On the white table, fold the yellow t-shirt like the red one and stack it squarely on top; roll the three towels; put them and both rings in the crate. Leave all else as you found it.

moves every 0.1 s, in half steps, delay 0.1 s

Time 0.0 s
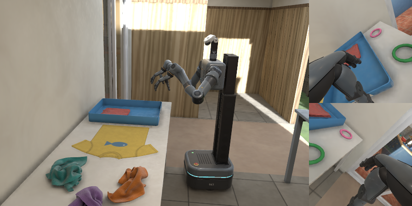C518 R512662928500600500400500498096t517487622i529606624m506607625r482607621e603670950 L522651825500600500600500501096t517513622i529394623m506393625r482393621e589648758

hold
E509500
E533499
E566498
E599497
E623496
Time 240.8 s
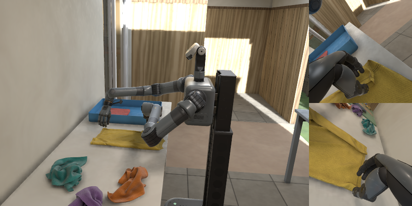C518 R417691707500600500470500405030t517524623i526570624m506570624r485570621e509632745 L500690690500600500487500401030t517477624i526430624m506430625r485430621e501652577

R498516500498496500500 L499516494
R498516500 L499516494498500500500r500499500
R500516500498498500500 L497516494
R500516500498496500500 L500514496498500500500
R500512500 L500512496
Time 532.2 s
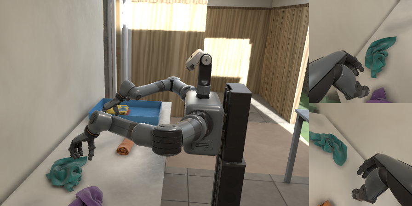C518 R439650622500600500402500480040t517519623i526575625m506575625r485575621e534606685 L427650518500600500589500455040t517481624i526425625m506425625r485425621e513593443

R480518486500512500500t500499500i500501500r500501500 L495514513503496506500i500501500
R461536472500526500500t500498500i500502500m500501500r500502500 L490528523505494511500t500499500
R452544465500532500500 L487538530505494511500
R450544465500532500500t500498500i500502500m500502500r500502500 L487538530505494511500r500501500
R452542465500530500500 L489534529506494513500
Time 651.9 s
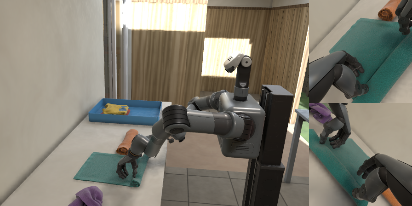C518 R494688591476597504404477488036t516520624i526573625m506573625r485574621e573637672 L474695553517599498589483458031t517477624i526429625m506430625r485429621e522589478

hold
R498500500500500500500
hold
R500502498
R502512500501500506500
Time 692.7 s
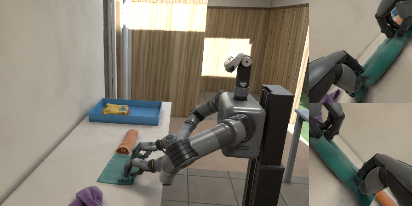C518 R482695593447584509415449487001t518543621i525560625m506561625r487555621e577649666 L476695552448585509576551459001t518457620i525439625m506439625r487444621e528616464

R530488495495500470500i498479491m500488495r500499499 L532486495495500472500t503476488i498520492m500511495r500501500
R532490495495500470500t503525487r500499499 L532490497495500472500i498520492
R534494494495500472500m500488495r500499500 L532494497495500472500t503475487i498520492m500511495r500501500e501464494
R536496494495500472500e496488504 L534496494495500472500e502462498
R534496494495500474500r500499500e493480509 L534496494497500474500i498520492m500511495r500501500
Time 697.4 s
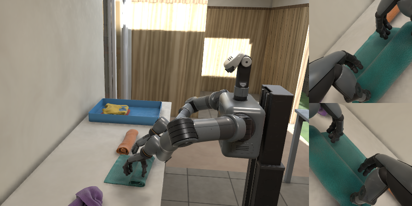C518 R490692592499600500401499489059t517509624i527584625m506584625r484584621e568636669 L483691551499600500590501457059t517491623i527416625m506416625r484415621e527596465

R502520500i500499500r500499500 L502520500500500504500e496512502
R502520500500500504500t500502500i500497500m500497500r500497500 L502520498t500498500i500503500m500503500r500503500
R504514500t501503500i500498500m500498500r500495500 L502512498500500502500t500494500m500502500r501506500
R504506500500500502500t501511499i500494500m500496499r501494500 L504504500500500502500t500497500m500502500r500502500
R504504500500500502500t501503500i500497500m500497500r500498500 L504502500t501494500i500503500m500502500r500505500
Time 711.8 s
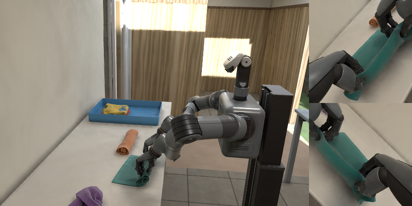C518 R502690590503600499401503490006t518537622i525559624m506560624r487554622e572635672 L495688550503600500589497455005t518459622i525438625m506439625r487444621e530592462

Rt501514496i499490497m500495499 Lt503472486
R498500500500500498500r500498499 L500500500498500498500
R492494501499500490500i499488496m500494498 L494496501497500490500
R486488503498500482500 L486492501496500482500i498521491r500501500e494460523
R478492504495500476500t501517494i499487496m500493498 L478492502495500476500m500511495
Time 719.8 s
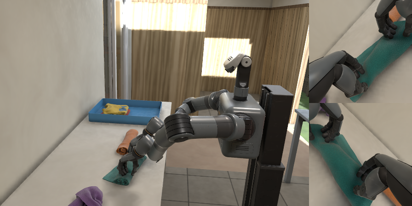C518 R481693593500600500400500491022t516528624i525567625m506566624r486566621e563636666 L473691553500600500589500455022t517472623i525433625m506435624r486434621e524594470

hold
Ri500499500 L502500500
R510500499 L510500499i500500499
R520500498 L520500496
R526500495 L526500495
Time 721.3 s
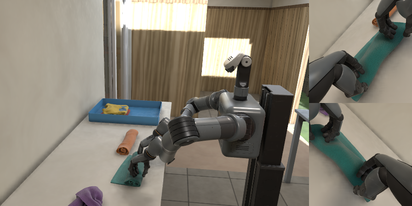C518 R496692591500600500400500491022t516528624i525566625m506566625r486566621e570637670 L488691550500600501589501455023t517472623i525433625m506434624r486433621e528595464

R524500495 L526500495
R524500495 L526502495m500501500
R526500495 L526502495
R526502495 L524500495e504494498
R524498495i500501500 L524498497t500501500m500499500e504492496
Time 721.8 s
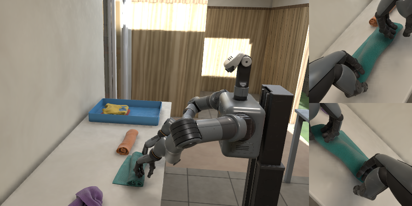C518 R503692590500600500400500491022t516528624i525566625m506566625r486566621e573637672 L495692549500600500589501455022t517472623i525434625m506434624r486433621e529595462

R514488499500500502500 L514488499
R504480500500500504500t500499500i500501500m500501500r500501500 L504480500500500502500i500499499r500499500
R500476500502500504500 L498474500500500504500t500501500m500499500
R500474500502500504500t500498500i500501500m500502500r500502500 L500472500500500504500t500501500i500498500m500499500r500498500
R498472500500500504500m500501500r500501500 L500472500500500504500m500499500r500499500
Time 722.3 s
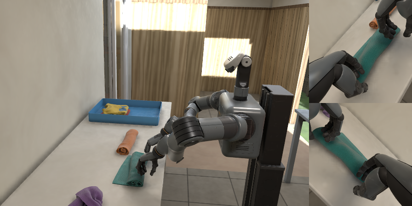C518 R505688589498600501400498491024t516527624i525567625m506567625r486567621e574636672 L497687549498600501589502455024t517473623i525433624m506433625r486433621e531593460

R496474500500500504500t500498500i500502500m500502500r500502500 L496476500500500504500t500503500i500497500m500497500r500497500
R480482502t501497500i500503500m500503500r500503500 L480484504m500497500
R464494506500500498500i500502500m500502500r500502500e481488496 L462494506t500503500i500498500
R454498507t500496500i500504500m500504500r500504500 L454500507500500496500t500504500i500496500m500496500r500497500
R453498509500500498500t500498500i500502500m500502500r500502500 L454500507m500497500
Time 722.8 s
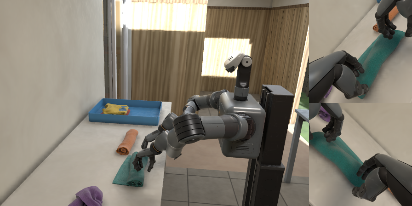C518 R500684590496600501400496491030t517523624i526570625m506570625r485570621e572634672 L492683550496600501589504455031t517477623i526430624m506430625r485429621e531590460

R454498507500500498500t500495500i500505500m500505500r500505500 L454496507500500498500t500505500i500495500m500495500r500495500e488488523
R456498507498500498500t500498500i500502500m500502500r500502500 L456496507500500498500t500503500i500498500m500498500r500497500
R456498507498500498500t500495500i501505500m500505500r500505500 L456498507t500505500i500496500m500496500r500495500
R457498509500500498500t500498500i500502500m500501500r500501500 L454498507500500498500t500502500i500498500m500498500r500498500
R454498507500500498500t500494500i501506500m500505500r500505500 L454498507t500505500i500495500m500495500r500495500
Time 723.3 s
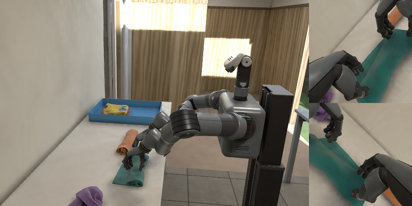C518 R488684592499600500400499491041t517518624i526576625m506576625r485576621e566633670 L480682552499600501589501455042t517483623i526424624m506424625r485423621e528588466

R458496506m500504500 L458498506500500498500
R476498505 L474498505
R492498501500500500500i500501500
Rr500501500
hold
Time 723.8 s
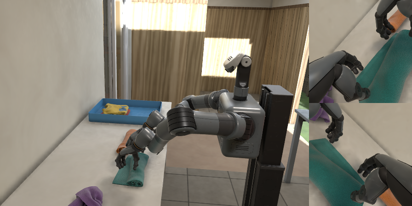C518 R481683593500600500400500491050t517513624i527580625m506580625r484580621e562633668 L473682553500600500589500455050t517487623i527420624m506420625r484420621e526588470

hold
hold
R481512506497500488500t500505500i500495500m500495500r500495500 L482512502497500488500t500494500i500505500m500505500r500505500
R463522508495500476500t500508500i499492500m500492500r501492500 L464522506495500476500t500491500i499508500m500508500r501508500e479474563
R453524509495500472500t500508500i499492500m500492500r501492500 L453526509495498472500i499508500m500508500r501508500e475476581
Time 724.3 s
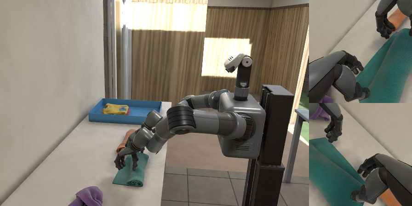C518 R479685594506600499401505491046t517515624i526578625m506578625r485578621e561632667 L471684553506600499589494455045t517484623i526423624m506422625r485422621e525587471

R453524509495498472500t501508499i500496500m500498500r501494500 L451524509493498475500t501493499i500503499m500501499e478492575
R455524509493498475500t500501500i500498500m500498500r500498500 L454522507493498475500t500501500i500501500m500502500
R460522506493500477500t500504500i499494500m500493500r500495500 L461520508495498474500t500496500i499505500m500507500r500506500
R476520505496500480500t500508500i499490500m500489500r500495500 L479522506498500478500t500491501i499510501m500511501
R490520501498500484500t500510498i500494499m500497499r500495500e482496480 L494524501498500484500t501493499i500503499m500501499
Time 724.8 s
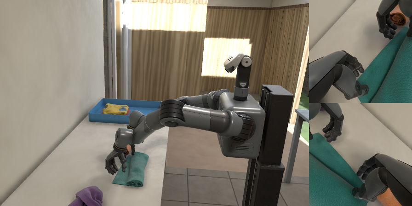C518 R468691596528596495404527489032t517523624i526571625m506571625r485570621e550632658 L460689555528596495586473457032t517478623i526429624m506429625r485429621e519588490

R498522500499500486500t502523493i499488496m500494497r501494500e486498483 L500522498497500488500t502480494i499510497m500505498r500505500
R500520500497500488500t500501500i500498500m500497500r500496500e486502483 L502520500497500486500t500499500i500503500m500503500
R500520502497500488500t499497502m500497501 L500522502497500486500t499502502i500501502m500503501
R498520500499500490500t499489503i500506502m500502501r500502500 L498520502499500490500t499508503i500496502m500498501r500499500
R502512500502500502500 L504512500500500502500t500504501m500498500
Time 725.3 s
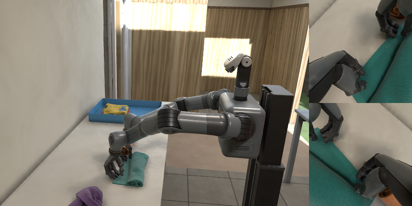C518 R468697596542591492410541488012t517533623i525562624m506562624r486563621e546632652 L460696555542590492581459457015t517468623i525437625m506437625r486437621e517597494

R510502499504502516500t500496500i500503500m500504500r500503500 L510504497502500516500t500503500i500497500m500497500r500497500e504468496
R514500499504500520500t500496500i501505500m500507501r499506500 L512502497502500522500t500504500i501495500m500494501r499494500
R512502499502500518500i500505500m500506501 L512502497504500518500t500502500
R510504499502500516500t500495500i501507500m500509500r499506500 L512502497503500514500t500506500i501492500m500491501r499493500
R510502499503500514500i500504501m500507501r500502500 L512502497503500512500t500502500i500495500m500494501r500498500e505484487
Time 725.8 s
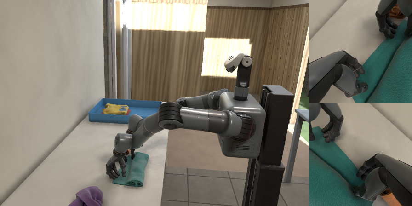C518 R469698596530595494405529489024t517527623i525568624m506567624r485569621e550633656 L462697555530595494585471457024t517473624i525433625m506433624r486432621e518592493

R510502499503500512500t500493501i501507501m500511501r499506500 L512502497503500512500t500507500i501491500m500489501r499494500e504496479
R510502499501500510500t500495501m500508501r500503500 L512504499503500510500t500503500i501495500m500494501r500498500e504502477
R508502497501500508500t500491500i501509499m500511500r499506500 L510504499503500508500t500507500i501490499m500489500r499494500e504504477
R508504497501500506500t500495500i500505499m500506500r500501500 L510504499503500506500t500503500i501494500m500493500r500498500e503508475
R508504499501500506500t500490499i501509499m500510500r499506500 L510504499501500506500t500508500i501490500m500488500r499493500
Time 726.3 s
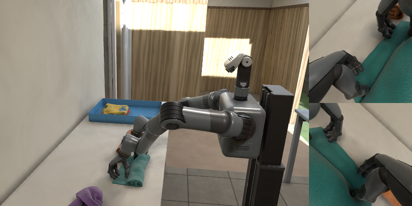C518 R471698595520598496403520490043t517518624i526577625m506578624r485575621e554634660 L464697555520598496588480456041t517480624i526423624m506423624r485425621e519590488

R508502499501500506500t500493500i501506500r500503500 L510504499501500506500t500504500i501494500m500492500r500497500
R508502499501500506500t501488500i501509500m500511501r499507500 L512504499503500506500t500508500i501490500m500488500r499493500
R508504499503500506500t501494500i500504500m500506501r500503500 L510504499503500506500t500503500i500495500m500493500r500498500
R504506500503500510500t500501500r500500501 L506506499503502510500t500503500i500498500m500496501
R500510500503500514500t500513499i499493500m500498500r500497500 L502510500503502514500t500497500i500499500m500496501
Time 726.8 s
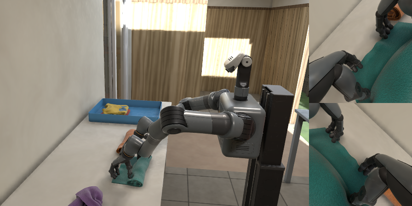C518 R473698595514599498401514490062t517508623i527586624m506587624r484582621e556635661 L466697554514599497589487456058t517487624i527413624m506412624r484419621e520592483

R498508500501500510500t501524498i499487500m500493500 L500508500503500510500t501490499i500506500m500502500
Rt502532494i499482499m500490499 Lt501482497i499511500m500505500
Rt501522495m500491499r500497500 L500506500t502478496i499513500m500507500
Rt500508499m500493500r501493500 Lt501487498m500506500r500503500
Rt498475504i501512501m500503501r500502500 Lt500496500m500505500r501506500
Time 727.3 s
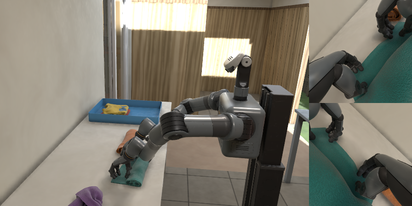C518 R473699595508600498401508490016t519540619i526569623m506576623r485577621e558637662 L465697555508600499589493456031t518468621i526424624m506418624r484419621e520596479

R502502500500500502500t498478505i501510502m500500502r500499500 L504504498500500500500t499519503i500495500m500503501r500501500
R500506500503500508500t499481503i501513501m500505502r500504500 L504508498501500508500
R498510500503500514500i501508500m500504501 L502510500501500514500i501493500
R500510500503500512500t500496500i501507500m500505501 L502510500501500510500i500495501m500501501
Rt500497500m500504501 L502508498500500504500m500500501
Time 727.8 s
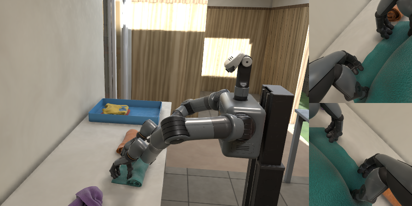C518 R473699595501600500400501490046t517517624i527581625m506578625r485578621e560638663 L465698555501600500590499456046t517484623i526421624m506422624r485421621e521599477

Lt499502500
Rt500499500i500500499m500499500r500498500 Lt499499500i500501500m500501500r500502500
Ri500496500m500498500 Lt500496500i500502500r501506500
Rt500501500i500495500 Lt500491499i500505499m500503499
Ri500495500 Lt501486498i499508499m500504499
Rt500504500i500499500r500497500 Lm500504499r500503500
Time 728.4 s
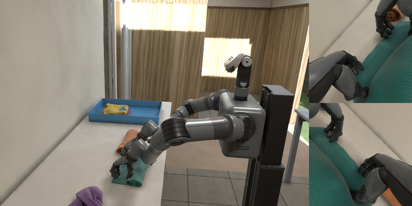C518 R473699595499600500400500490046t517516624i527580625m506578625r485577621e560639663 L465698555499600500590501456043t517482623i526421625m506423624r485426621e521601475

Rt501510499i500496500m500496499r500496500 Lt500495500i500504500m500503500r500503500
Rt501517497i499493499m500494498 Lm500502500r500503500
Rt502524494i499487498m500492498r500497500 Lt500503501r500501500
R498506502t502521495i499488498m500492499r500496500 L502506500t500505501m500501501r500499500
Rt501511497m500494500r500495500 Lt499506501m500500501r500498500
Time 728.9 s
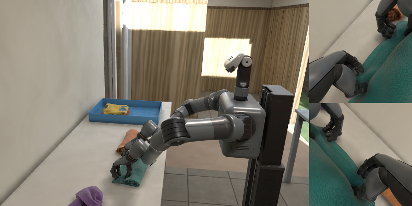C518 R473699595500600500400500490024t517531621i526572624m506572623r485573621e560639663 L465698554499600500590501456029t517472623i526427624m506427624r485430621e521601475

Rt500500501i500497500r500495500 L502506500t499506501r500498500
Rt499495503i500499501m500498501r500495500 Lt499502501i500501501m500502501r500501500
Rt499493503i500501501m500500501r500498500 Lt500497500i500501500m500501500r500505500
Rt499488503i500503501m500503501r500502500 Lt501491498i500504499m500502499
Rt499486503i500504501m500504501r500504500 Lt501487497i499506499m500504499r500505500
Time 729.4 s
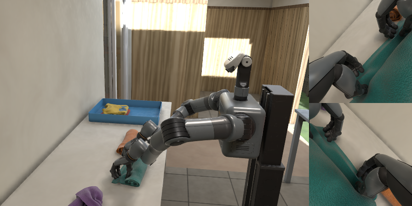C518 R473699595499600500400500490012t518538621i525566624m506566623r486566621e560639663 L465698555499600500590501456032t517476624i526428625m506429625r485430621e521600476

Rt499487502i500504501m500504501r500504500 Lt501492499i500504500m500502500
Rt499489501i500504501m500504501 Lt500498500i500502500
Rt500491501 Lt500502501r500502500
Rt500492501i500503501m500503501 Lt500503501m500501500
Rt500498501i500500501m500500501r500498500
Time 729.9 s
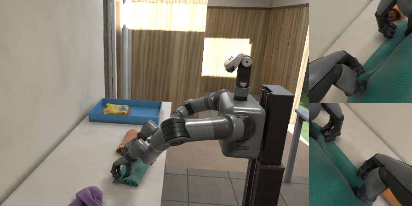C518 R473699595500600500400500490029t517524623i526570625m506570624r485571621e560639663 L465698555499600500590500456019t518467622i525432624m506432624r486435621e521601476

Rt500504499i500497499r501494500 Lt499503501r500499500
Rt501512498i499494498m500497499 Lt499505501i500500501m500500501r500497500
Rt501515497i499492498m500496499r500495500 Lt499506501r500496500
Rt501514497i499493499m500496499 Lt500503501m500501501r500499500
Rt502516495i499490498m500495499r500498500 Lt500498500i500501500m500499500r500504500
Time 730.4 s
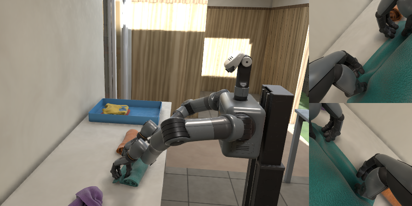C518 R473699595500600500400500490013t517535621i525564623m506566624r486564621e560639663 L465698555499600500590500456023t517472623i525432625m506432624r486433621e521600476

Rt501509497i499493498m500496499r500497500 Lt501493499i500503499m500501500
R498504502t500502500i500496499m500497500r500497500 Lt501492498i500504499m500502499r500504500
Rt500499501i500497500r500497500 Lt501492498i500504499
Rt500498501i500498500r500497500 Lt501489497i499506499m500504499
Rt501500500i500497499 Lt501485495i499509498m500505499
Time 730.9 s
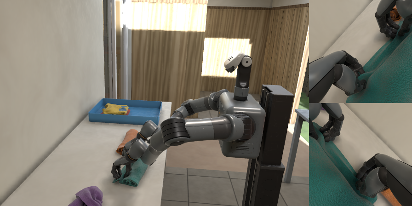C518 R472699595500600500400500490005t517540621i525560623m506562623r486560621e560639663 L465698555499600500590500456013t518464622i525435624m506434624r486438621e521600476

Rt501505499i500495499m500498500r500498500 Lt502478490i499514495m500508498r500501500
Rt501508498i499494499m500497500 Lt502479490i499514495m500508498r500502500
Rt502517493i499488496m500495498 Lt503479490i499514495r500502500
Rt503522490i499485494m500493498r500498500 L500504500t503479489i499514495m500508497r500502500
Rt503522489i499484494m500493498 Lt503478489i499515495m500509497r500502500
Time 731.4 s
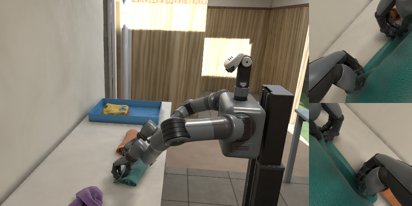C518 R472699595500600500400500490001t518542621i525560624m506560623r486558621e560639663 L465698555499600500590500456002t518457620i525439623m506437624r486440621e521601476

Rm500493498 Li499516494r500502500
Rt503523488i499482493m500493497r500498500 Lt503477489m500509497
Rt503524488m500493497 Lt503477488i499516494m500510497r500502500
R498504502i498481493
Rm500492497r500499500 Li499517494
Rt504525487r500499500 Lt503476488m500510496
Ri498480492m500492497 Lr500501500
R500506502t504526487m500492497r500499500 L502506498i499517493m500510496
Rr500499500 Lt503475487i499518493r500501500
Rm500491497r500499500
Rt504527486r500499500 Lm500511496
Ri498480491
R500504502m500491496r500499500 Lr500501500
R498496502500500500500 L500498498500500500500
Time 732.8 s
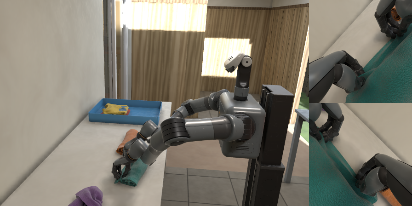C518 R472699595499600500400499490000t517542621i525559625m506557624r487553621e560639663 L465698555499600500590500456002t518457621i525440624m506438624r487443621e521600476

R496486502500500502500 L498488498502500502500
R496480502500500504500i498479491 L498480498502500504500
R496476500501500506500 L498476498500500504500
R496474500501498506500 L496474498501498506500
R494474501502498504500e496484504 L496476500e504484498
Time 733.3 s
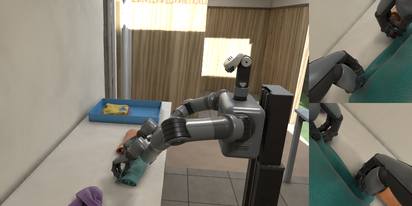C518 R471695595497600500401497490000t517542621i525559625m506557624r487552621e560638663 L464694554497600501590503456001t518457621i525440624m506439625r487444621e522599474

R494476501502500504500e494484505 L498478500500500504500e504484498
R494474499500500504500 L496476500500500504500e504488496
R496468498501498506500 L496468498501498506500e507484489
R494456499501498508500 L494456499501498508500e507480491
R492454499501498508500 L496454498501498508500e509474491
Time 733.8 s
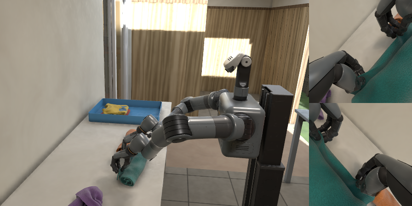C518 R470688595492600501401493489000t517542621i525559625m506557624r487552621e559634665 L463687554492600501590507457001t518457621i525440624m506439625r487444621e523595472

R492452497501498508500 L494454499501498506500e509476491
R492454499501498506500 L494454499501498506500e511480487
R492454499503498506500 L494454499501500508500e511480489
R492454499503498508500 L494454499501500508500e511480489
R492454497501498508500 L494454499501498508500e509478493
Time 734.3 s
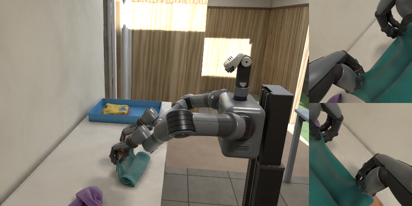C518 R467676595486599502402486487000t517542621i525559625m506557624r487552621e559630666 L461675554485599502590514458001t518457621i525439624m506438625r487444621e526589470

R492454499501498508500 L494454499501498508500t503475487
R494458499501498506500 L496458498501498506500
R496472498500500504500 L498474498r500501500
hold
Li498519492
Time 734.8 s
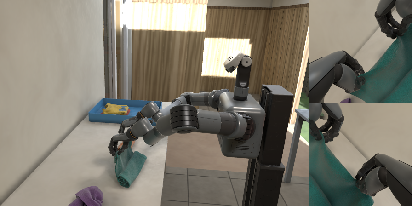C518 R465665594480598503403480485000t517542621i525559625m506557624r487552621e558626666 L459664554480598503589520460001t518457621i525439624m506438625r487444621e528585468

hold
L500498500m500511495
L500498500
hold
hold
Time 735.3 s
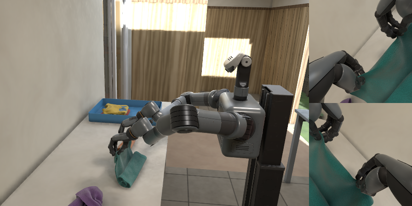C518 R465665594479598503403480486000t517542621i525559625m506557624r487552621e558626666 L459664554480598503589519460001t518457621i525439624m506438625r487445621e528585468

hold
hold
R496476500500498504500 L496476498500500504500
R490452499501498506500 L492452497501498508500
R490440497501498508500 L491440495501498508500e515472492
R489440495501498508500 L491442493501498508500e517472490
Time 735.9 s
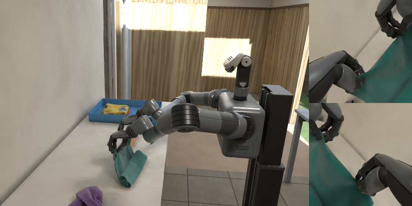C518 R463660594477597503404478485000t517543621i525559625m506557624r487552621e557625666 L458659553477597503589522460001t518456621i525439624m506438625r487445621e529583467

R490440497501498508500 L491442495501498508500e517474490
R490442497501498508500 L489442495501498508500e515478492
R488442497501500508500 L489440495501498508500e515478492
R488442497501500508500 L491442495501498508500e515480492
R490442497501498508500 L491442493501498508500e515480492
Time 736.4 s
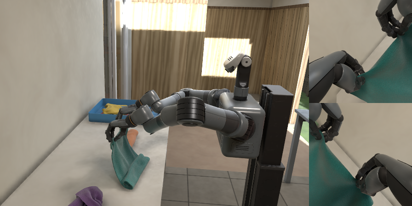C518 R460644593470595504406471484000t517543621i525559625m506557624r487552621e555619666 L455643552470595503588529462001t518456621i525439624m506438625r487445621e534576465

R490442499501498508500 L489444493501500508500e515480494
R490442499501498508500 L489442495501500508500
R488442499501498508500 L489442495501498508500
R482440498501500510500t504527486 L483440494501498508500
R478436498501500510500 L477438494501500510500
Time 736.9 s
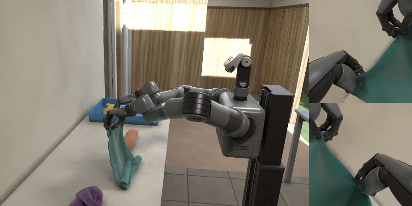C518 R457628593463593504408464482000t517543621i525559625m506557624r487552621e553614665 L452627551463593504586536463001t518456621i525439624m506438625r487445621e538571463

R475436497501500510500 L473436495501500512500
R474434497501500512500m500490496r500499500e485474488 L471436493501498512500e509484505
R474434499501500512500 L471436493501500512500e509482505
R474434499501500512500 L473434495501500512500
R474436499501500512500m500490495 L473434495499500512500
